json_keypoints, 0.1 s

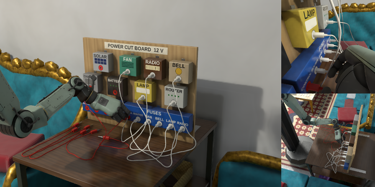R 741 -93 107, 63 -6 -78, -6 -100 3, 13, tips 23 34 129, 23 79 130, 8 52 90, -13 48 79. Base. Camera -471 -949 694, 81 50 -31, 52 -85 -1
{"arm": {"points": [665.8, -85.9, 200.0, 742.1, -76.4, 106.3, 740.2, -109.4, 107.2], "thumb": [22.6, 33.7, 128.8], "index": [23.4, 79.1, 130.1], "middle": [8.2, 52.5, 89.6], "ring": [-13.4, 48.2, 79.3]}, "base": [0.0, 0.0, 0.000]}

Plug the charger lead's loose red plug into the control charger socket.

{"arm": {"points": [654.4, -93.0, 201.3, 726.7, -76.4, 105.7, 729.0, -108.0, 107.2], "thumb": [22.2, 34.7, 128.4], "index": [23.3, 78.8, 130.3], "middle": [8.2, 52.6, 89.9], "ring": [-13.4, 48.2, 79.5]}, "base": [-0.1, 0.0, 0.000]}
